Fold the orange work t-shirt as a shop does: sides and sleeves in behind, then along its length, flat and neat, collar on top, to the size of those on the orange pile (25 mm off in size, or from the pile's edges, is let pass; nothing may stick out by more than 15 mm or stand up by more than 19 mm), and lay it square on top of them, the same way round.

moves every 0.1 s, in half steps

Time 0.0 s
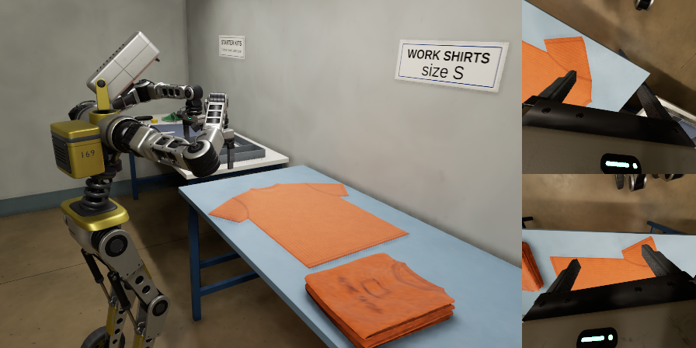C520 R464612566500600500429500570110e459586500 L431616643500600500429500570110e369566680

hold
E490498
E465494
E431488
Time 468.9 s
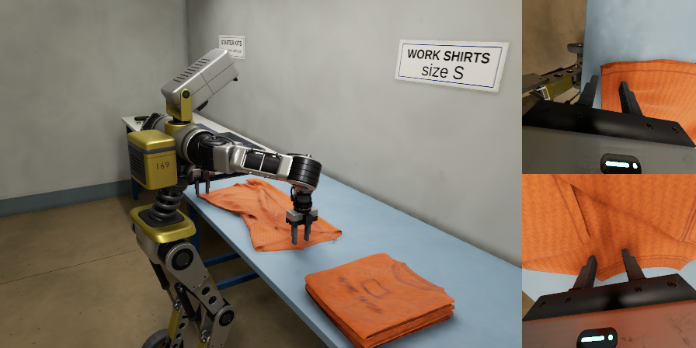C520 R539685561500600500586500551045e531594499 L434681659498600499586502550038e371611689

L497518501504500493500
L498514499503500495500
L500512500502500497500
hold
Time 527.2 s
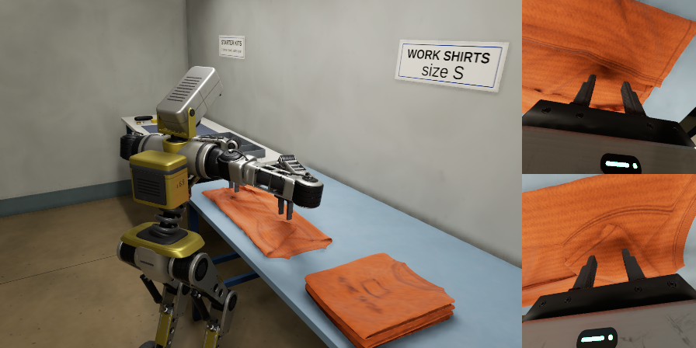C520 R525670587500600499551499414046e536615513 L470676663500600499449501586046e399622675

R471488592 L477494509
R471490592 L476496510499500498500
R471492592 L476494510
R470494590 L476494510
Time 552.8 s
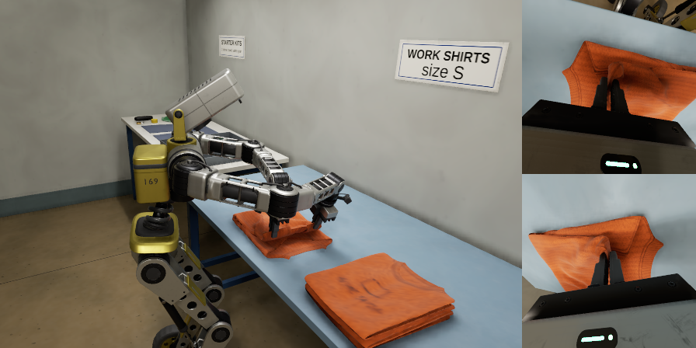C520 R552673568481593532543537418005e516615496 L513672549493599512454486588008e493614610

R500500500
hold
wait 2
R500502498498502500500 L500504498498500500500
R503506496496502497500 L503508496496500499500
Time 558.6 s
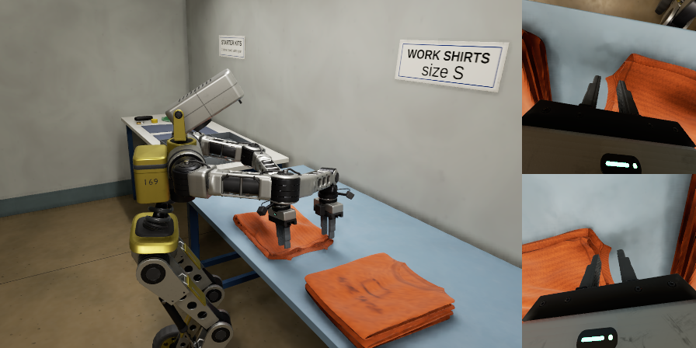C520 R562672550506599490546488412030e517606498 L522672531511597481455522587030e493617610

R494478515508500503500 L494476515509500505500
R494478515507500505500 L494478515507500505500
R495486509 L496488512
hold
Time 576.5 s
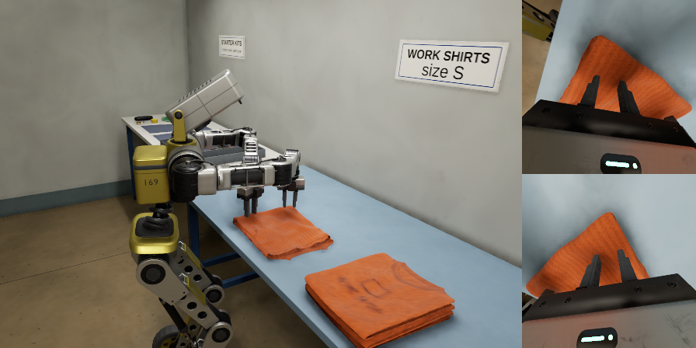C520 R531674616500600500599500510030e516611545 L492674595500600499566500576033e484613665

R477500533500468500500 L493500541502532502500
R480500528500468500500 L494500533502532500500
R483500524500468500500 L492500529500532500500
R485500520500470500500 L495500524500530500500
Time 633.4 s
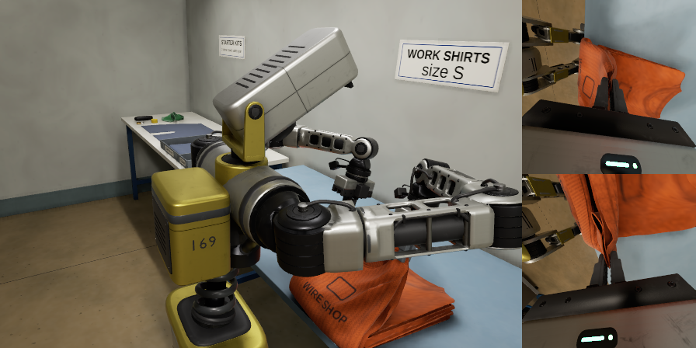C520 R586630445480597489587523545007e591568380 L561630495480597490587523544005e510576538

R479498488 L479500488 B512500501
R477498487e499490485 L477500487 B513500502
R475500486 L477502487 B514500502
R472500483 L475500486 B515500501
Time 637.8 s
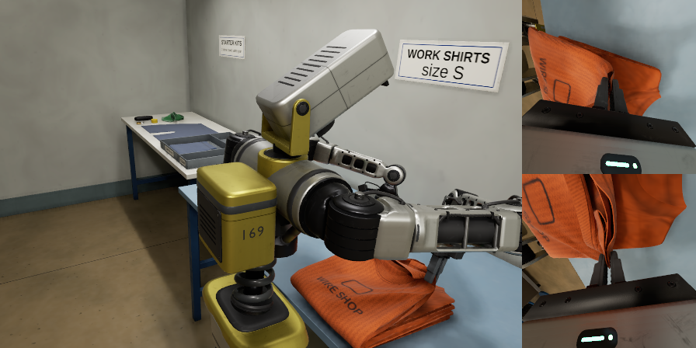C520 R612653457474596487585529544007e612581396 L586653507474596487585529544005e535588543

R514516508499500502500 L512518507e513502490
R512514507 L512514507
R510514506499500502500 L513512505499498502500
R509512504 L509512504
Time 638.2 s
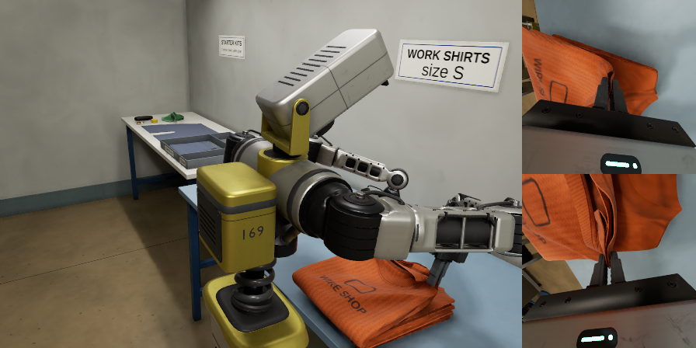C520 R614656458473595486585531543007e612583399 L589656508473595486584531544005e537589541

R506506502 L506506502
R502502501
hold
hold
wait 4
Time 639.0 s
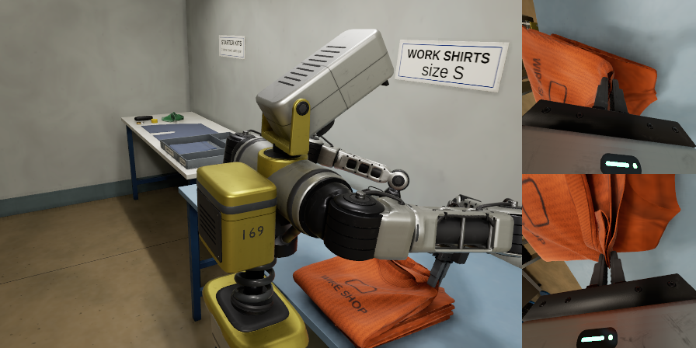C520 R615657459473595486585530543007e612584399 L589657508473595486584531544005e538589540

R504502501497498501500 L505502504
R507504503 L509506506499502502500
R509506506 L509508504
R510508506499500502500 L511508504
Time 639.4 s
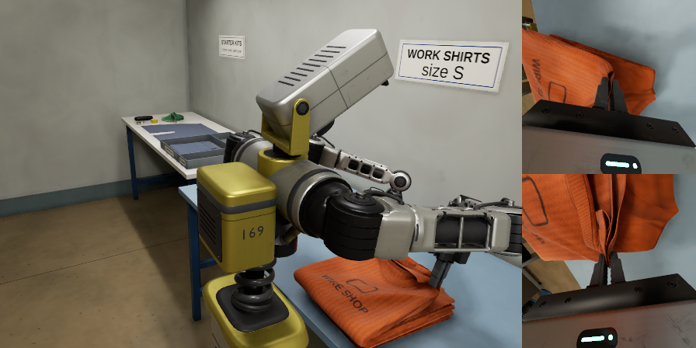C520 R616658459472595485584531544007e611585401 L591658509472595486584532543005e539590539

R512508507 L510508506499500502500
R513510505499500502500 L512508507
R513510505 L513510505
R512510507499500502500 L513510505499500502500
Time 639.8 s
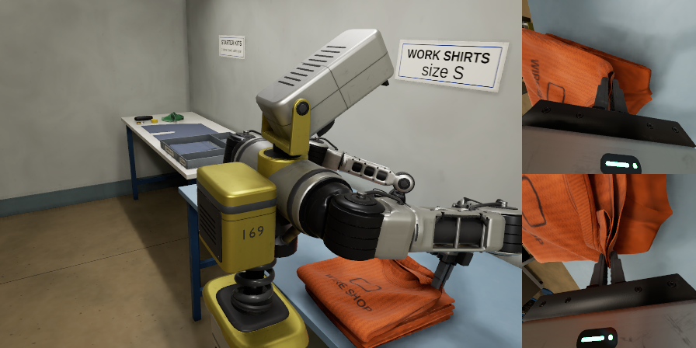C520 R619660460471594485584533543007e610586405 L593660510471595485584533543005e541591536

R512510507 L512512507
R510512506499500502500 L512512507499500502500
R511512504499500502500 L513512505499500502500
R511512504499500504500 L511512504499500502500
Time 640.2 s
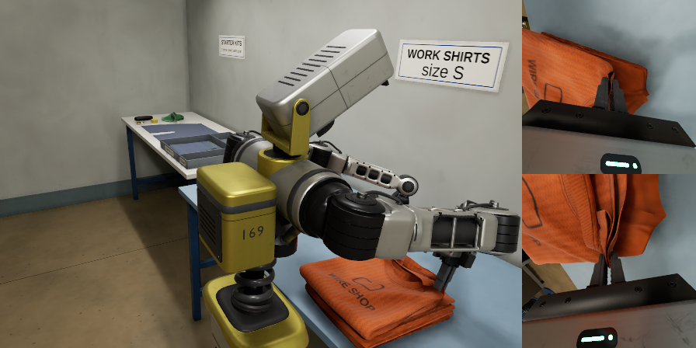C520 R621662462469594484583535543007e609589408 L596662512469594484584535543005e544593532

R510512506 L509512504499500502500
R509512506 L509512506499500502500
R509510504497498501500 L509510506499500502500
R507510503 L509510504499500502500
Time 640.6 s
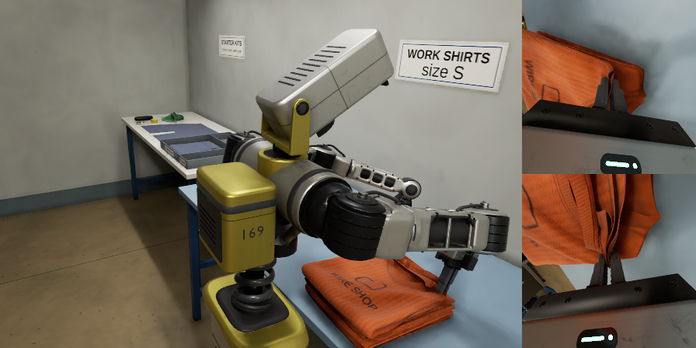C520 R624665463468593483583537543007e607591413 L598665513468593484583536542005e546594529

R505510504499500502500 L507510503
R506508502 L506508502499500502500
R504504501
hold
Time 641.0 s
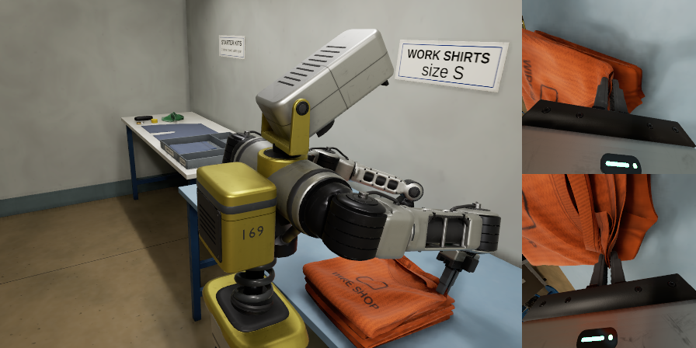C520 R624666463467593482582538543008e605592415 L599666513466593483583538542006e548595526

hold
hold
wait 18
R502502501500500500520 L500502500501500498522
L501502503
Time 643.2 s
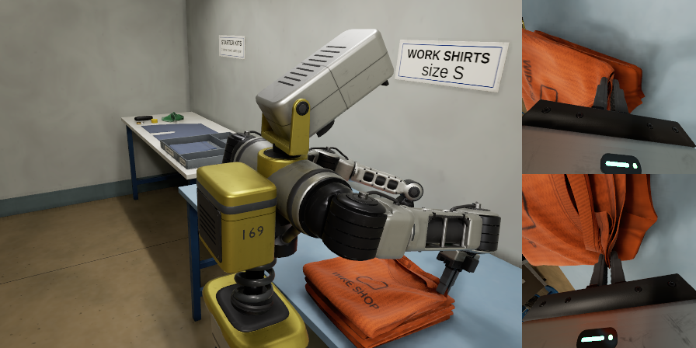C520 R625666463467593482582537543019e605593416 L599666513467593483583537542020e548595526

R502502501501502498500 L501502503501498498500
R504502501502502494500 L502500501501498496500
R506500502503500493500 L504500501503500493500
R506500502505500493500 L506500502503500493500
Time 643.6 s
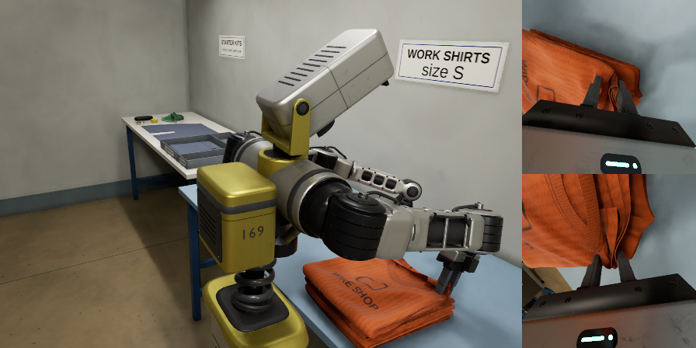C520 R625667464470594484584534543028e606592414 L600666513470594484584534543028e547595528

R504502501505500493500 L504502501503500493500
R506504502506500491500 L506502502504500491500
R507502503504500489500 L507502505506500490500
R509502504505500487500 L507504505507500488500
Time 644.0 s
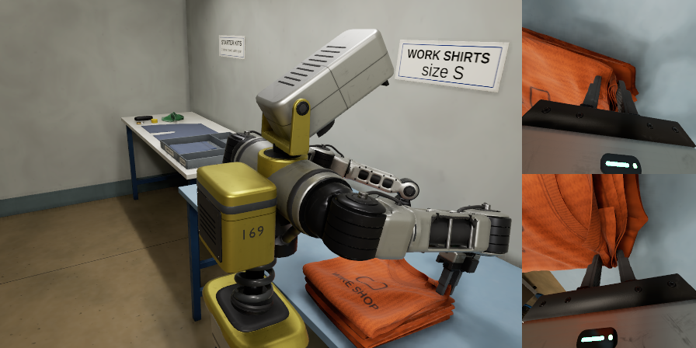C520 R627667464476596487586527544028e608591411 L601667514476596487586527544028e545595531

R509504504508500486500 L509504504508500486500
R509504506508500486500 L509502506508500486500
R509502506508500486500 L510502506508500484500e489488517
R510502506508500486500 L510502506508500486500
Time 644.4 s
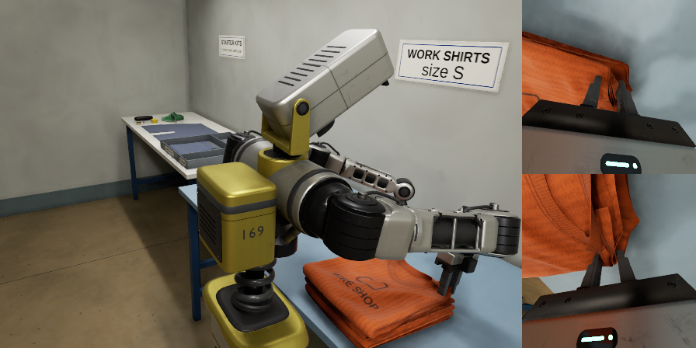C520 R629668465487599493588515545028e609589407 L603668515487599493588514545028e542593534

R511502504508500486500 L511502504507500488500
R511502504507500488500 L511502504505500487500
R512502507506500490500 L512502507504500489500
R514500508506500490500 L512502507504500489500
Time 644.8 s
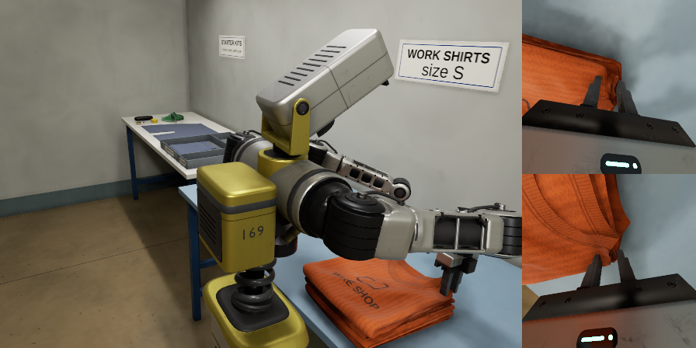C520 R631668466496600498589504545028e610588404 L605668517497600498589504546028e541592536

R514500508504500489500 L514502508506500490500
R514502508504500491500 L514500508506500491500
R513502510506500491500 L514500508504500491500
R516502508506500491500 L516502508504500491500
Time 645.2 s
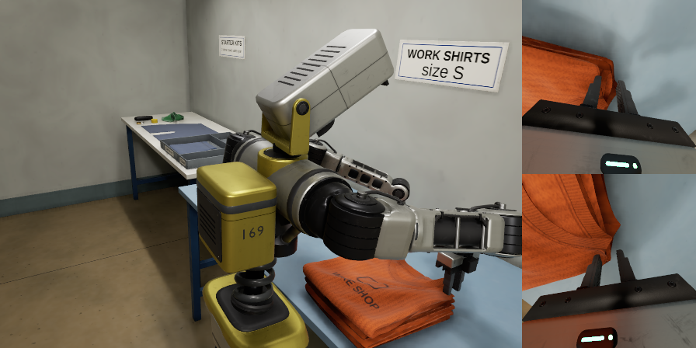C520 R634668468503600502589496545028e610587404 L608668518504600502589496546028e540592537

R516502508504500491500 L516502508506500491500
R514502508503500493500e500492506 L516502508505500493500
R514502508503500493500 L514500508503500493500
R514500508505500493500 L512500507502500494500
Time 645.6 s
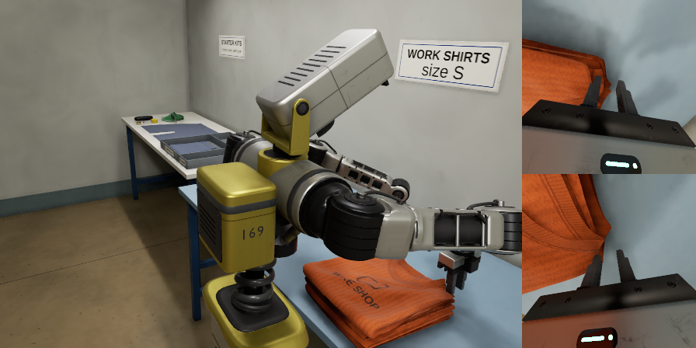C520 R637668470509599504589490545028e610586405 L612668520510599505588489546028e540592537

R512500507504500495500 L512500507504500495500
R511500504501500496500 L511500504
R509498504 L509498504501500496500
R509494504501500498500 L509494504
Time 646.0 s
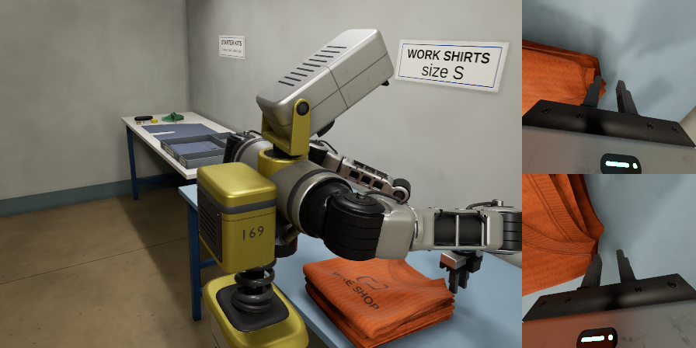C520 R640668471512599506588486545027e610586405 L614668521513599506588486545028e541592536

R507490505501500496500 L507490505501500498500
R507486505 L507486503501500498500
R506484502 L506484502
R502484501 L502482501
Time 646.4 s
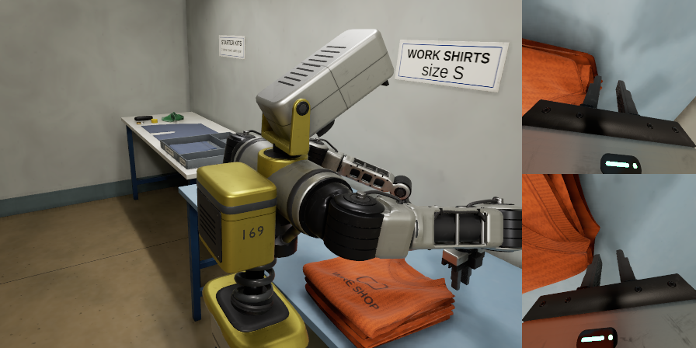C520 R641665472514599506588485545027e610585405 L616665522514599507588484545028e541591536

R498484499 L500482500
R496482499 L496482499
R497480497499500502500 L494482498499500502500
R493478495499500504500 L491480496499500504500e498482506
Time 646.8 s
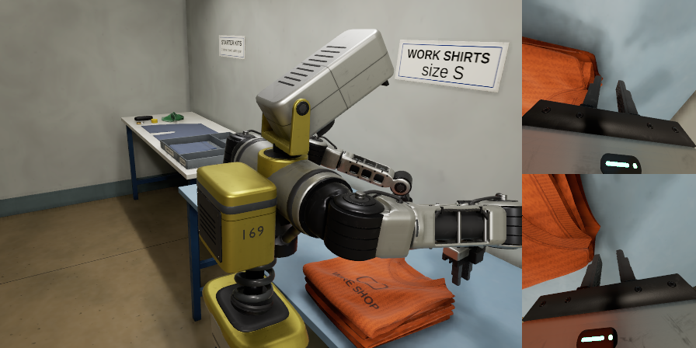C520 R641662471514599506588485545027e611583404 L615661521514599507588485545028e540589538

R488478493499500504500 L490476494499500504500
R486476492498500506500 L486476492498500506500
R485476494498500506500 L484476492496500505500
R491484496 L491486496
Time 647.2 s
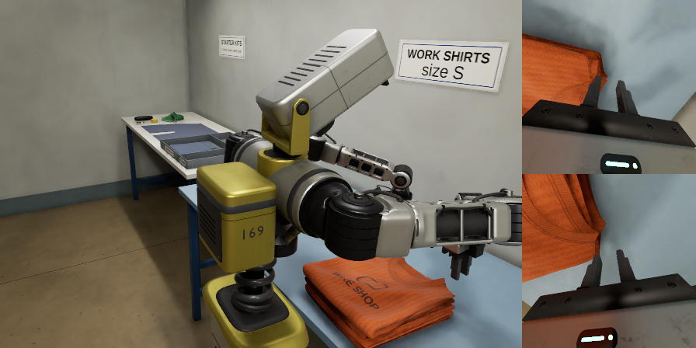C520 R638656470510599505589489545027e611580402 L612656520510599505588489545028e539586539

L496496499499500502500
hold
hold
R475494497499500504517 L483496504499500502500
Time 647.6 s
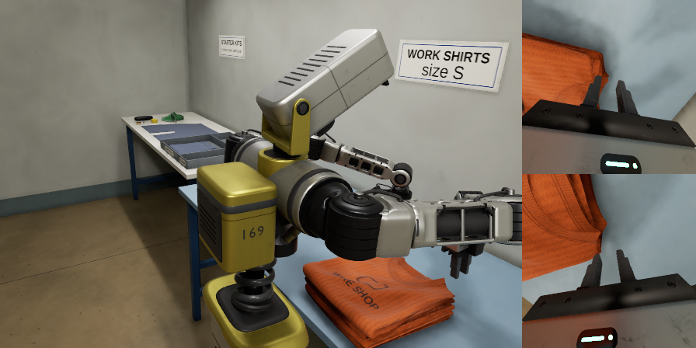C520 R638656470510599505589489545027e611579402 L612656520510599505588489546028e539585539

R452488496 L466492510
R443486497497498503500 L459490512499500504500
R446488496496498505500 L458490509
R448490497498500506500 L460490508499500504500
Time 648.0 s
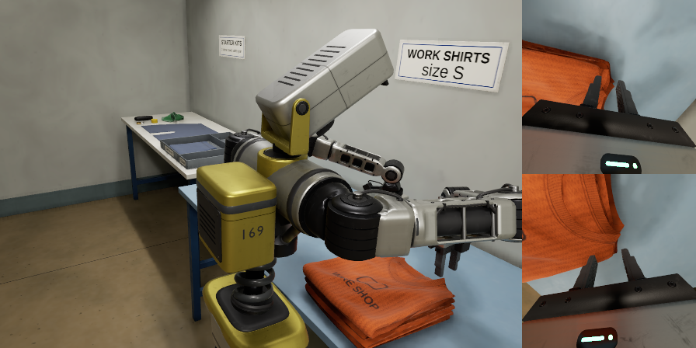C520 R626653469507600503588493546044e612577399 L603654522507600504589492546028e533584545

R446490496498500506500 L462490509499500504500
R446492496498500506500 L463492507498500506500
R446494494498500506500 L461494506498500506500
R449496493498500506500 L462494504499500504500
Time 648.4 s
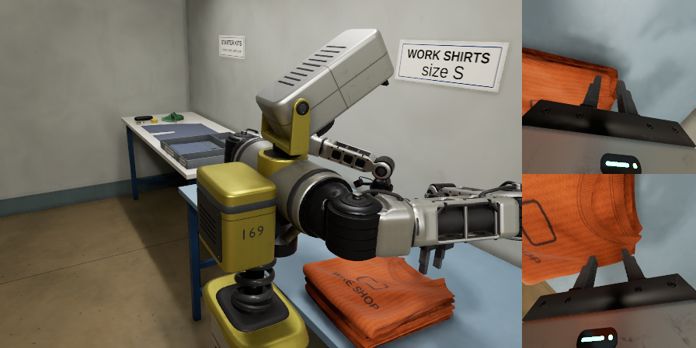C520 R615651468503600501589497546044e612575398 L595652523504600503589495546028e527583549

R449496493496500505500 L464494503497500503500
R449498493 L465496501497500503500e478492513
R446500494499500504500 L465496501498500506500e478488513
R443500491e499494502 L466496499
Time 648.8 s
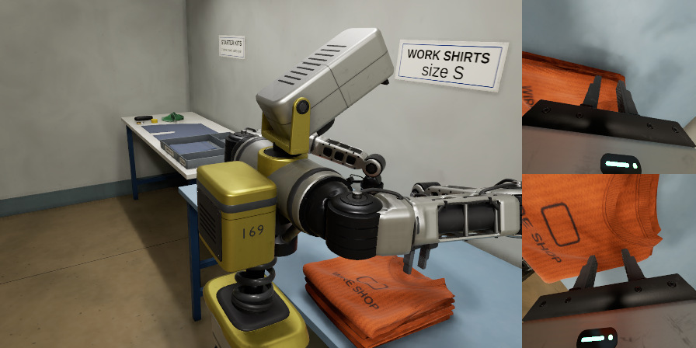C520 R603651467500600500589500546044e612574398 L587651524502600501589498546028e522581552

R442502490 L467498498499500504500
R440502489 L469498496
R439506487 L468502494499500502500
R440506487 L470502495
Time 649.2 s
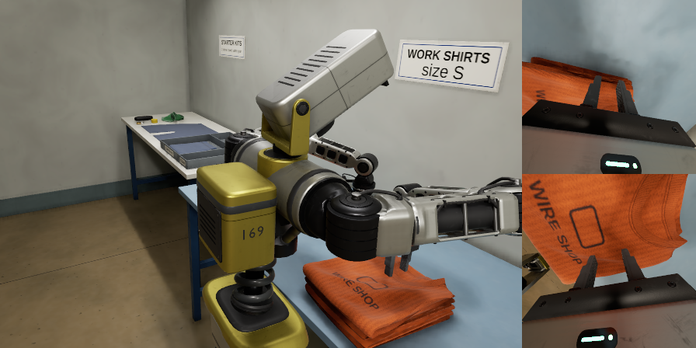C520 R590651464500600500589500546044e612573399 L580650523500600500589500546028e517581555

R442506488 L469500496
R449506488 L467500496
R454508491 L468500494
R464510492 L471500493
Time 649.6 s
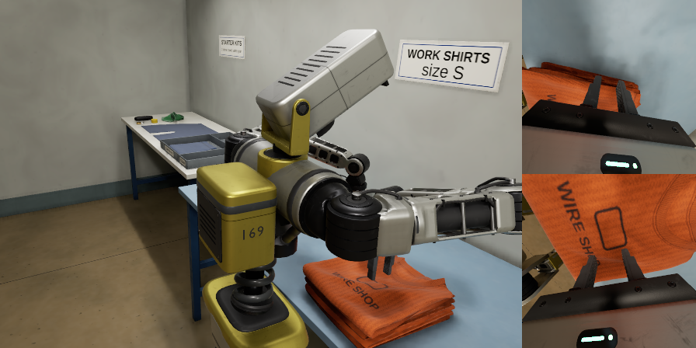C520 R579653462500600500589500546044e611574402 L573650522500600500589500546028e511581557

R474510494 L471500493
R484512498 L471502493
R491516501 L471502491
R496522500 L472500489
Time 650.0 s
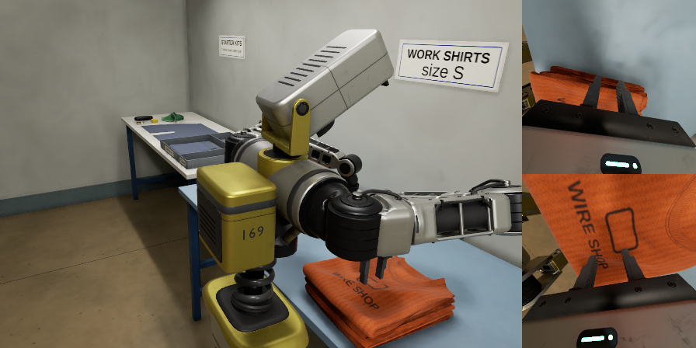C520 R575656461500600499589500546044e611576404 L567651520500600500589500546028e507581558

R496528499 L472500489
R498532499e498510510 L474500490
R498532499e496512509 L477500489e488494504
R499520502 L486498492e496492500
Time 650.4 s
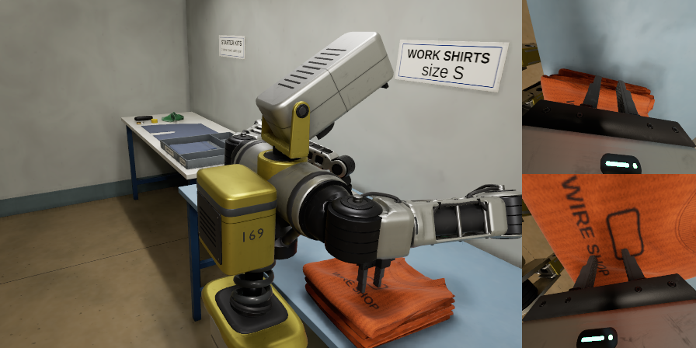C520 R574662461500600499589501546044e611579405 L561651518500600500589500546028e503581559

hold
hold
hold
L500500500
R500502500
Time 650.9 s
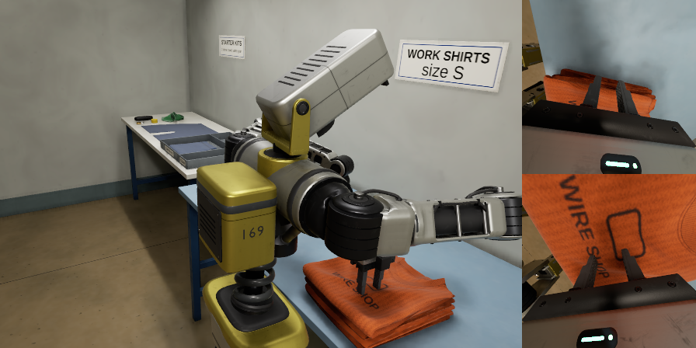C520 R574663461500600500589501546044e610580406 L560650518500600500589500546028e503580559

R500506500
R500510500
R500510500
R500510500
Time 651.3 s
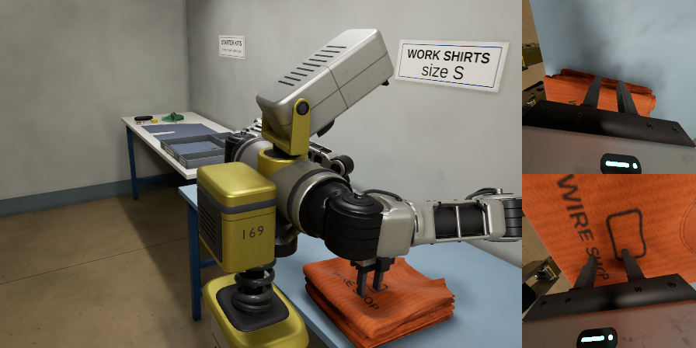C520 R574665461500600500589501546044e610581406 L560650518500600500589500546028e503580559

R500510500
R500510500
R500510500
R500510500501500498500
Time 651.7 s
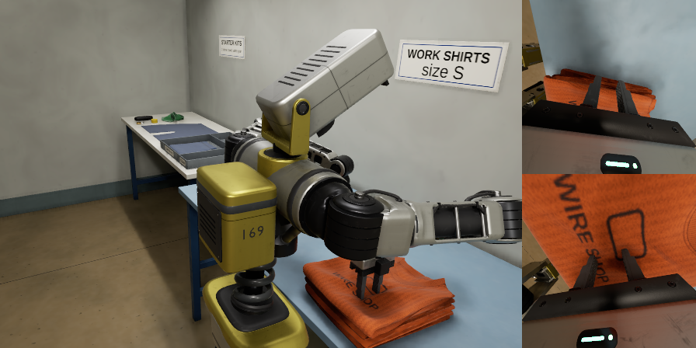C520 R574667461500600500589501546044e610582406 L560650518500600500589500546028e503580559

R500510500
R499510502
R499512502
R500512500
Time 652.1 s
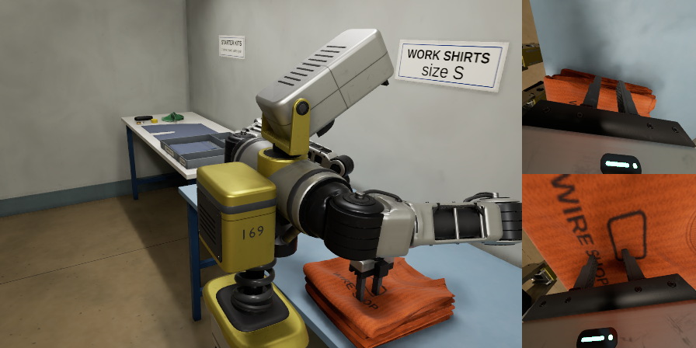C520 R574669461500600500589500546044e610583407 L560650518500600500589500546028e503580559

R500500500
hold
hold
hold
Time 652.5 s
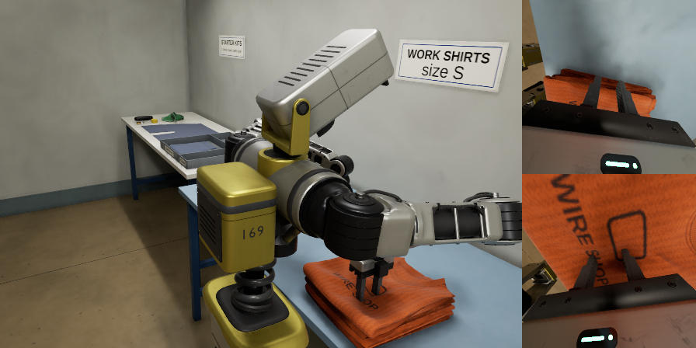C520 R574668461500600500589500546044e610583407 L560650518500600500589500546028e503580559

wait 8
R500504500
R500506500
hold
R500506500
R500508500
hold
hold
hold
hold
hold
hold
hold
R500490500
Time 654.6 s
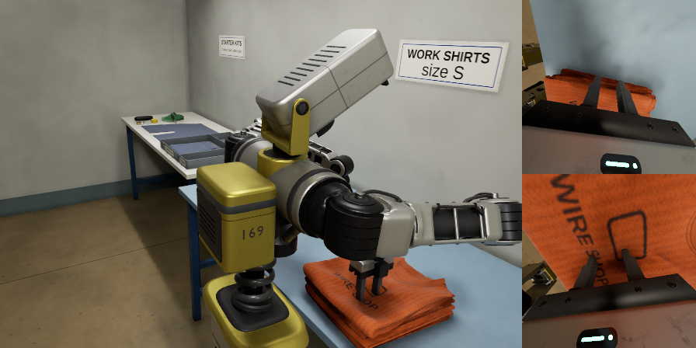C520 R574669461501600500589500546044e610584407 L560650518500600500589500546028e503580559

R500478500
R502472501
R504470501
R504468501501502503500
